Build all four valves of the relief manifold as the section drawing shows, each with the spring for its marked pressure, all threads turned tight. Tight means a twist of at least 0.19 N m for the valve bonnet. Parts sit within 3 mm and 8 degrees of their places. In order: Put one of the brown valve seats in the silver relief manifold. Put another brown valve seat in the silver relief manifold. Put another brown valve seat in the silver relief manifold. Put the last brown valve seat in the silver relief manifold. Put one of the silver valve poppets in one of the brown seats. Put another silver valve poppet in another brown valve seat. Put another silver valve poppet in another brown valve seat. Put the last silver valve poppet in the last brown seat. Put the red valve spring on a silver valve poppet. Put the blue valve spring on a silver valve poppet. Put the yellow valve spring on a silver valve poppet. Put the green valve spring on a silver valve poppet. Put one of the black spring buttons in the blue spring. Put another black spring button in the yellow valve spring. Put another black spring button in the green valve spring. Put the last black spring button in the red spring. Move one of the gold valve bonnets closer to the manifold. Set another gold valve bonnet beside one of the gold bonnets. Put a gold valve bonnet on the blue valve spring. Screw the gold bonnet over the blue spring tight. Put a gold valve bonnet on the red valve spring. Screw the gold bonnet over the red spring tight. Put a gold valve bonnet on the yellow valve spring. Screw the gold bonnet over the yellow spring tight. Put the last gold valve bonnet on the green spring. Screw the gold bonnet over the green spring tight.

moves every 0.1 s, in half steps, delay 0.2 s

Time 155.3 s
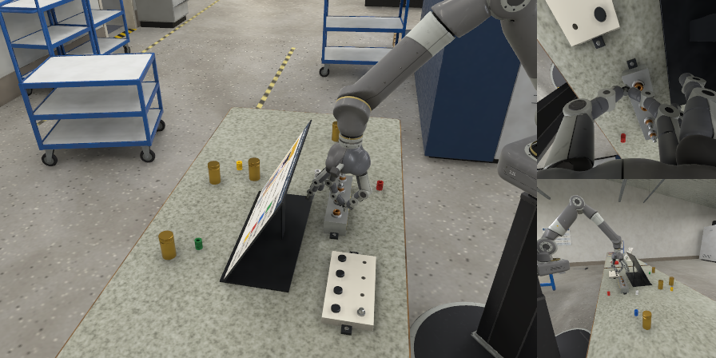C533 R547685518500600500417500555007t500482675i530595676m500512678r470594676e619549505

R498494566
R497498545
R500500528
R500500516
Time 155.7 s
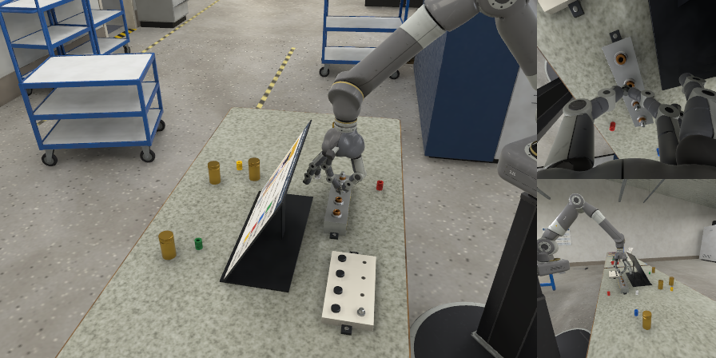C533 R547684535500600500417500556007t500482675i530595676m500512678r470594676e618549513

R498500511
hold
R499500502
hold
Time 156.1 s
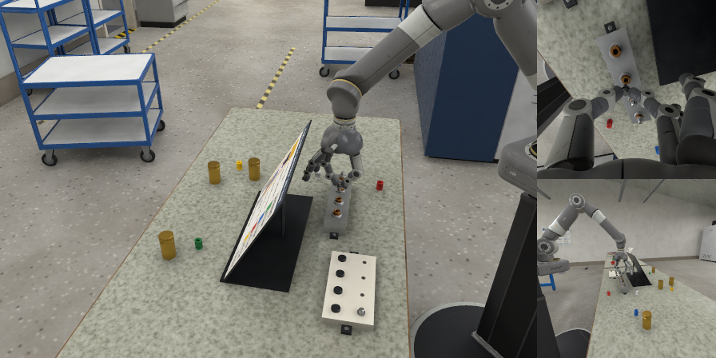C533 R546684539500600500417500556007t500482675i530595676m500512678r470594676e617550515

hold
R501506498
R499514497
R499520497
R499522497
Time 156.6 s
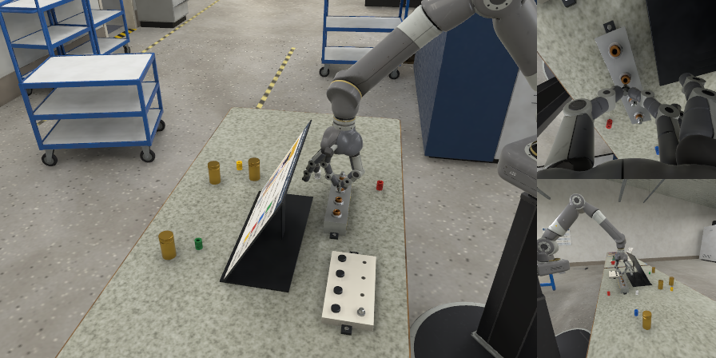C533 R546685539500600500417500556007t500482675i530595676m500512678r470594676e617550515

R501520498
R500514500
R500512500
R500512500
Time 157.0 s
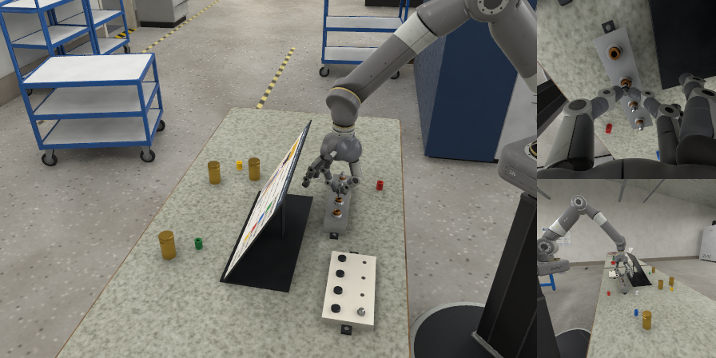C533 R546690538500600500417500556007t500482675i530595676m500512678r470594676e614552515

R500512500
R500512500
R500512500
R500512500
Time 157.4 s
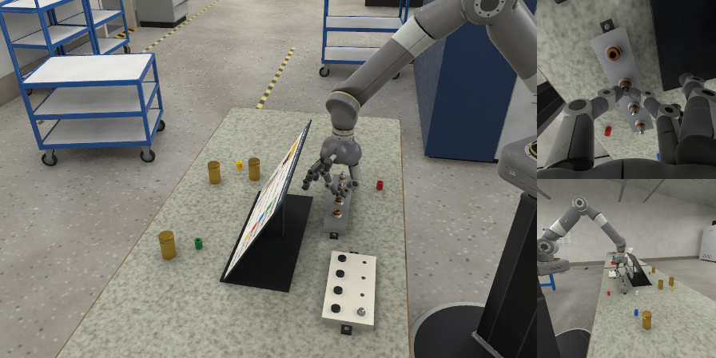C533 R546692538500600500417500556007t500482675i530595676m500512678r470594676e613554516

hold
R501502498
hold
hold
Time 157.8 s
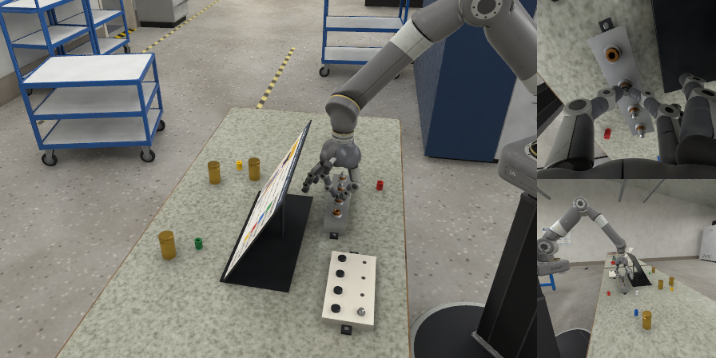C533 R546694538500600500417500556007t500482675i530595676m500512678r470594676e612555516

R500500500
Rt500505498m500491497
Rt500502499m500497499
Rt500499500m500501500
Rt500498500m500502500
Rt500497500m500503500
Rt500496500m500504500
Rt500490500i500515492m500511500r500514493
Rt500493500i500519489r500520489
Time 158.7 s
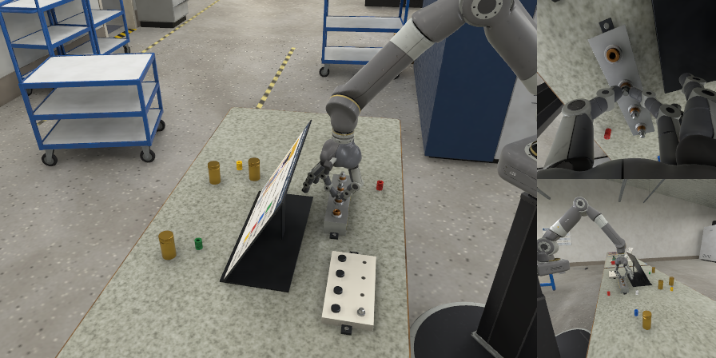C533 R546694538500600500417500556011t500481675i530595676m500514678r470594676e612555516

Ri500519489
Ri500516489r500517488
R500498500i500512490r500512491
R500486500i500508493r500509493
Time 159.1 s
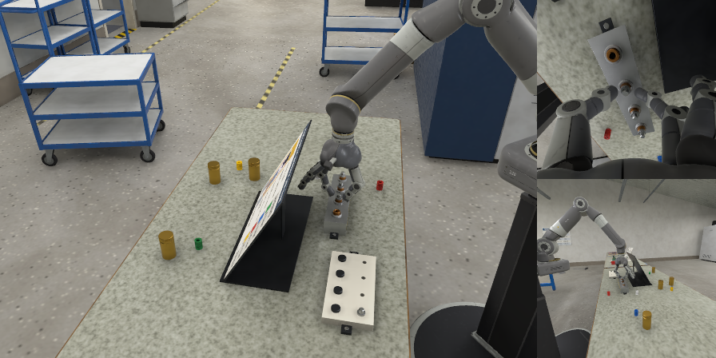C533 R546694538500600500417500556029t500473675i530611667m500525678r470611667e612555516

R501474498r500505496
R501472491i500503497
R502478480
R504484458500496500500r500501499
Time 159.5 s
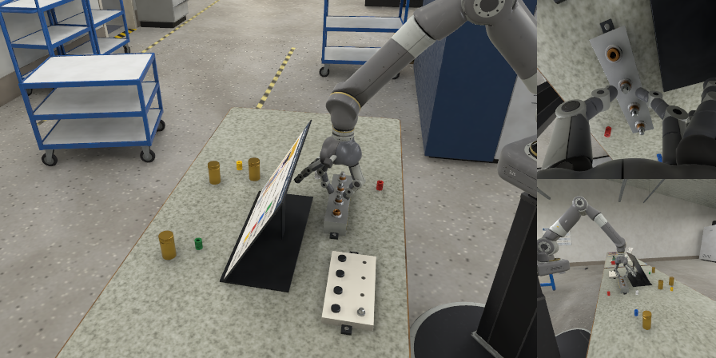C533 R546692538500600500417500556030t500472675i530623658m500526678r470623658e613553516

R505486433500490500500
R507488409500484500500
R508490396500480500500
R508490391500476500500
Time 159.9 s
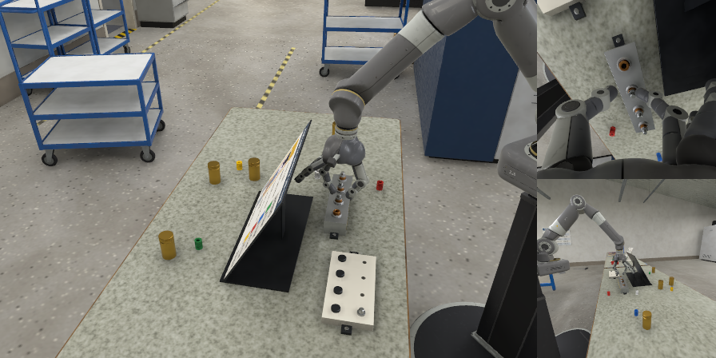C533 R547687529500600500415500553030t500472675i530624657m500526678r470624657e617550511

R508492391498472499500
R507494393499470497500
R503500393501466498500
R497508394500464500500e495510474
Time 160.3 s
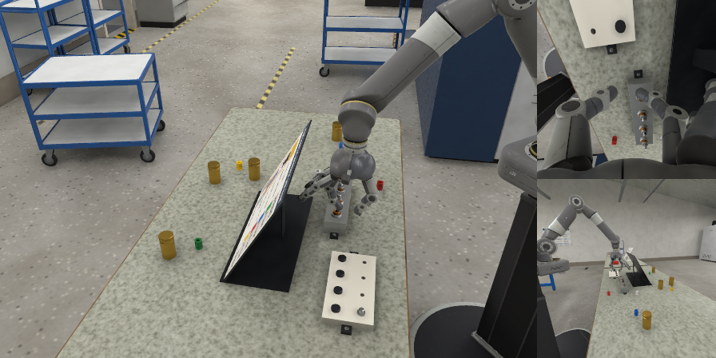C533 R549685505499600500407500536030t500472675i530624657m500526678r470625657e621548503

R494514396499464502500
R492516403500464500500
R495516402498464499500
R496516400498464499500
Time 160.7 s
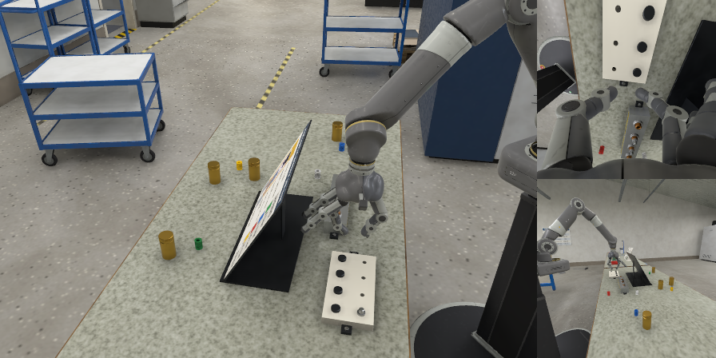C533 R549687482500600500400500510030t500472675i530624657m500526678r470625657e620550495

R496514400499464502500
R494514399499464502500
R495514402499468502500
R496514416500476500500
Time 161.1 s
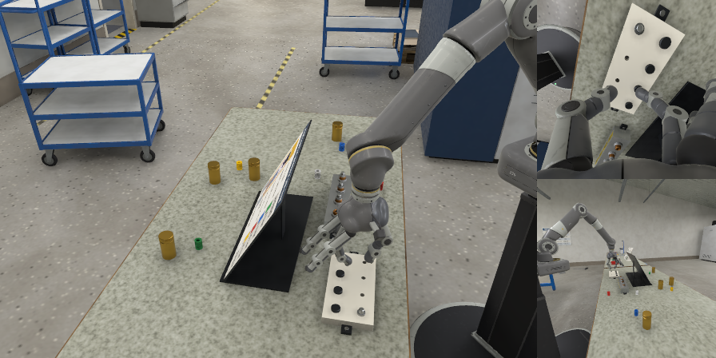C533 R548690460500600500402500482030t500472675i530624657m500526678r470625657e616555487

R496512435500482500500
R498508457
R499506474
R500504488
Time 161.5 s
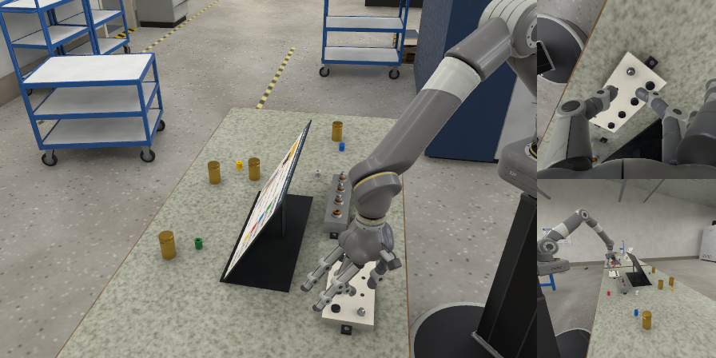C533 R547693441500600501407501462030t500472675i530624657m500526678r470625657e613562479

R501504494
hold
hold
hold
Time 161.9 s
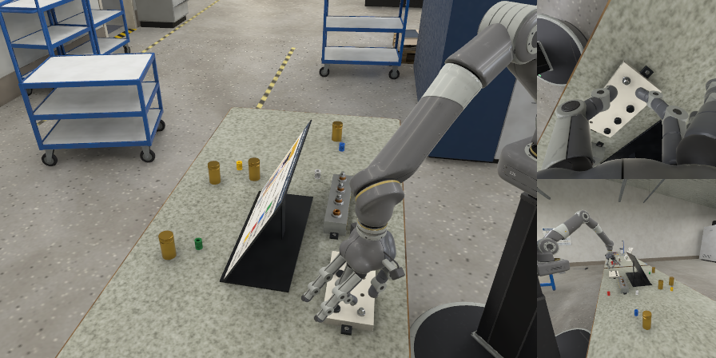C533 R547694437500600500408500462030t500472675i530624657m500526678r470625657e613563477

R498506499
R498516499
R498524499
R499528502
R500528500
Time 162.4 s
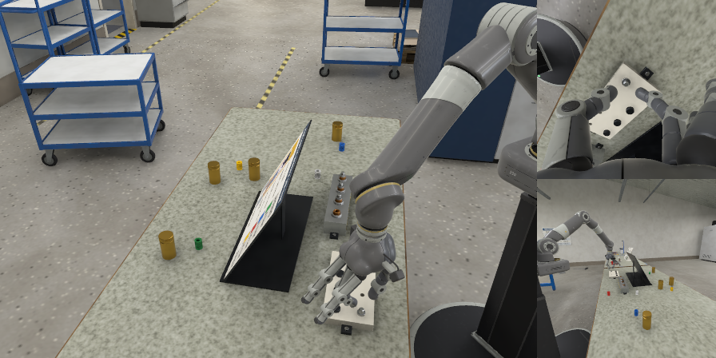C533 R547696437500600500408500462030t500472675i530624657m500526678r470625657e612564477

R500524500
R500518500
R500514500
R500508500
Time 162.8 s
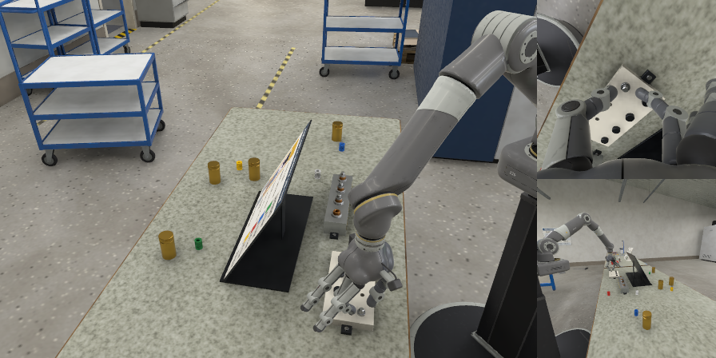C533 R547702437500600500408500462030t500472675i530624657m500526678r470625657e610567475

R500504500
hold
hold
Rt500503500m500496500
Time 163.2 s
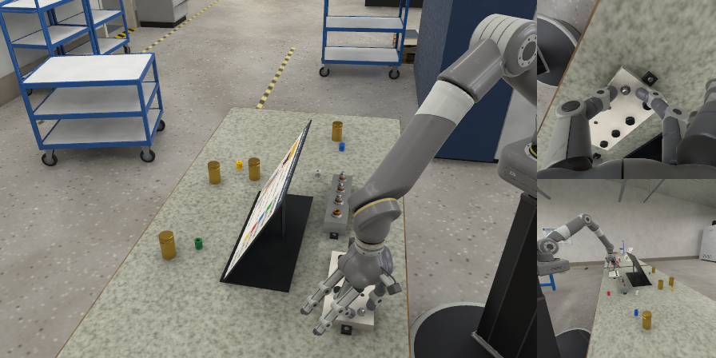C533 R547704437500600500408500462030t500472675i530624657m500526678r470625657e609569475

Rt500504500m500495500
Rm500495500
Rt500504501m500495500
Rt500504501m500495500
Rt500504500m500495500
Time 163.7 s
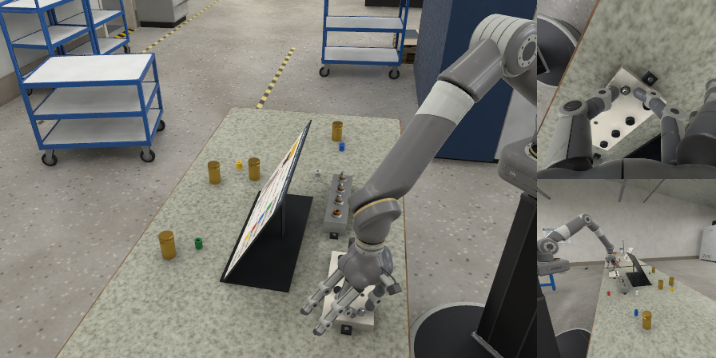C533 R547704437500600500408500462022t500476675i530624657m500521678r470625657e609569475

Rt500505500m500495500
Rt500506500m500495500
Rm500495500
Rt500502500m500494500
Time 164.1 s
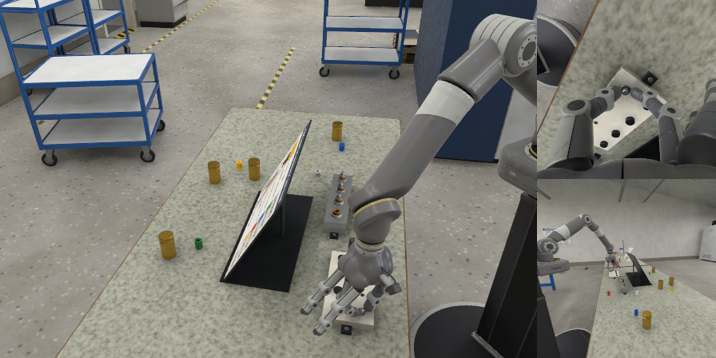C533 R547704437500600500408500462012t500480676i530624657m500516678r470625657e609569475

Rt500502499i500500501m500496498
Rt500505497i500498502m500492496r500496504
Rt500508496i500493506m500489494r500493506
Rm500489495r500493506
R500498500t500508497i500492506m500489495r500492506
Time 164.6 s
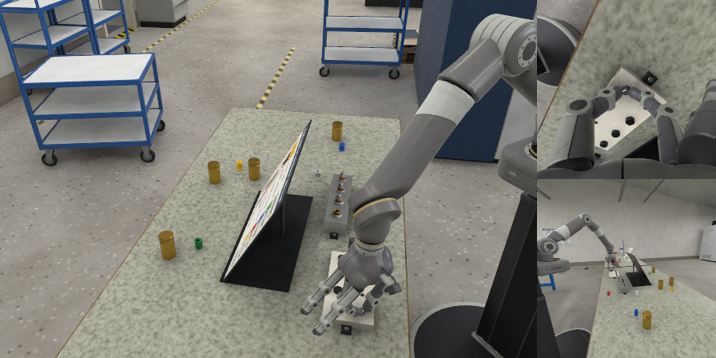C533 R547704437500600500408500462008t500482676i530625657m500513678r470624657e609569475

R500490500i500492506r500492506
R500480500i500492506r500492506
R501474503i500492505r500492505
R500474507500498500500i500492505r500492505
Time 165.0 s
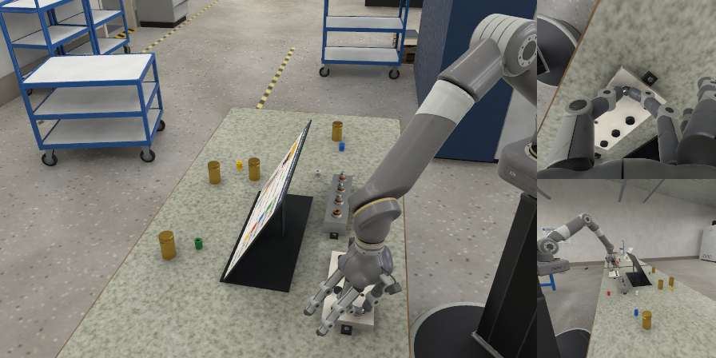C533 R547704437500600500408500462007t500483675i530617663m500513678r470616664e610568475

R499478525i500492505r500492505
R498482547500498500500i500492505r500492505
R499482573500494500500i500492505r500493504
R496480593500490500500i500492504
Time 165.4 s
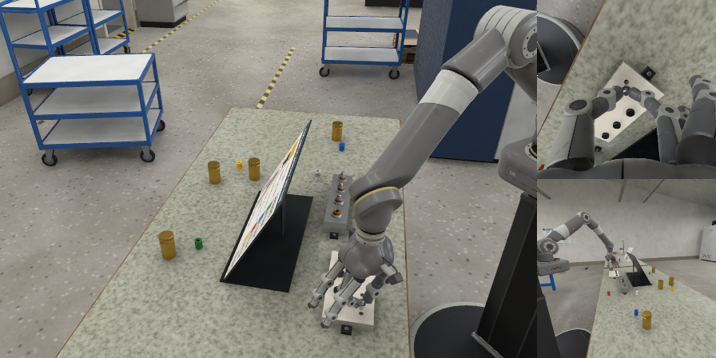C533 R547699438500600500408500461007t500483675i530607670m500513678r470607670e612564478

R495478604500488500500
R495480606501486498500
R496480605501486498500i500498501r500498501
R496482605501486498500
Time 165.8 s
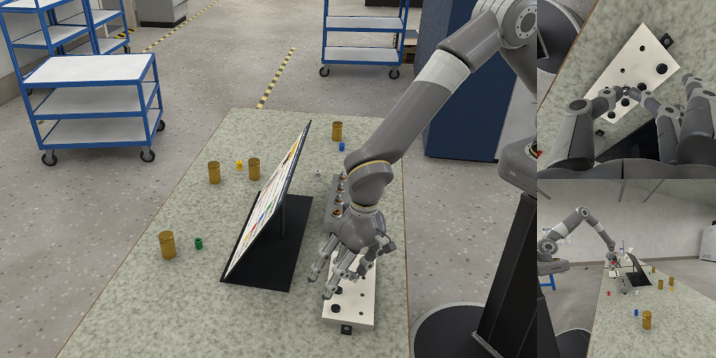C533 R546694458499600500411499455007t500483675i530597676m500513678r470599675e613558489

R495482606500486500500
R494482608500486500500
R495480606501488498500
R496482605501490498500
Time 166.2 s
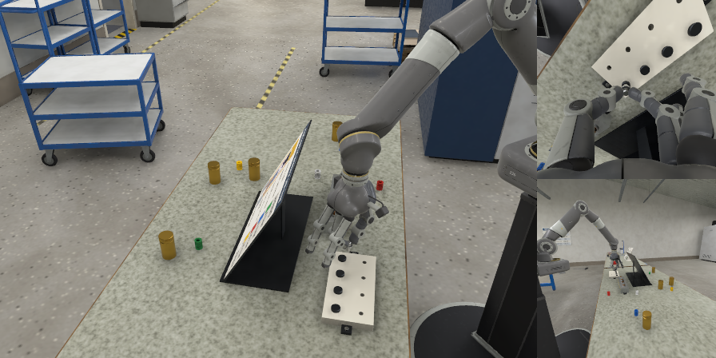C533 R545690482500600499417499445007t500483675i530595676m500513678r470598675e615553502

R495484604500490500500
R495484599500490500500
R497488584503494499500
R497492563503496499500
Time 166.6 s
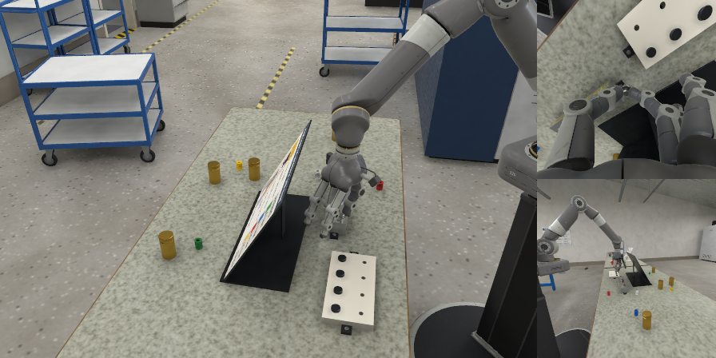C533 R544686505500600499422499437007t500483675i530595676m500513678r470598676e617551514

R497496540
R499498525
R500500516
R500502507
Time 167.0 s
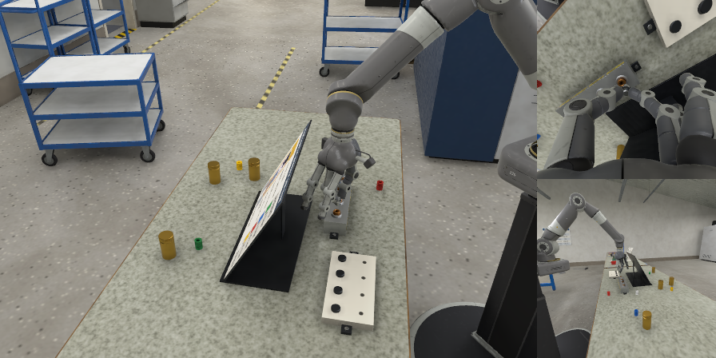C533 R543684520500600500425500434007t500483675i530595676m500513678r470597676e618550520

R501502503
hold
hold
hold
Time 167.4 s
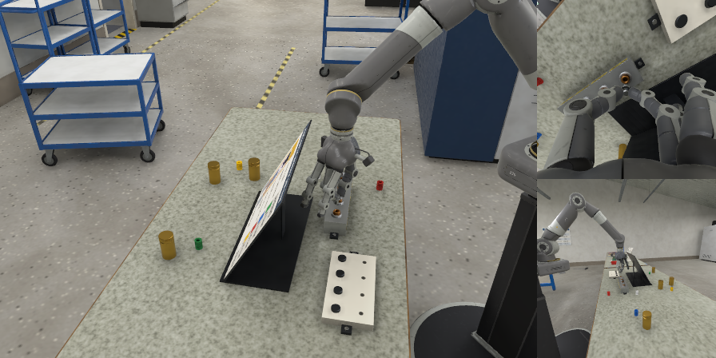C533 R543684522500600500424500434007t500483675i530595676m500513678r470597676e617550521

R500506500
R501514498499500502500
R503520499
R503522499
R503518499
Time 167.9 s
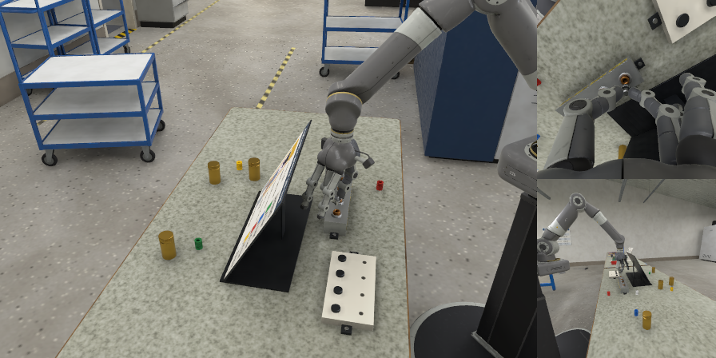C533 R543686522500600500424499435007t500483675i530595676m500513678r470597676e617551521

R501514498
R500512500
R499512502
R500512500
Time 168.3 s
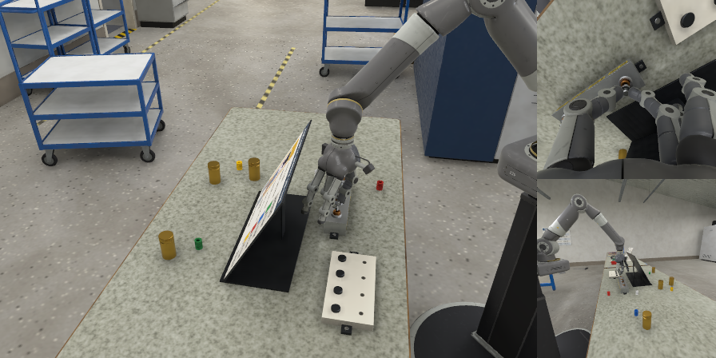C533 R543690522500600500424499435007t500483675i530595676m500513678r470597676e615552521

R500512500
R500512500
R500512500
R500508500
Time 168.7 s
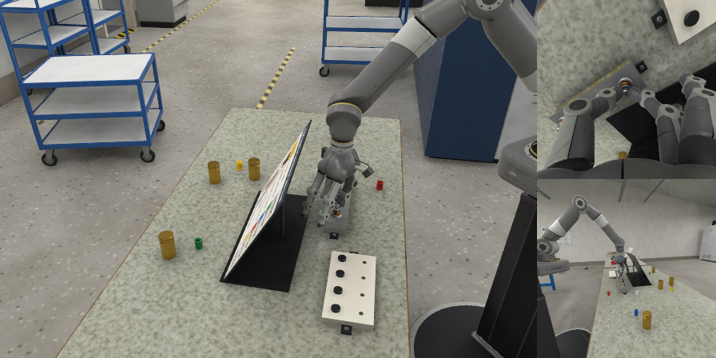C533 R543693522500600500424499435007t500483675i530595676m500513678r470597676e614554522

hold
hold
Rt500506498m500491497
Rt500502499m500497499
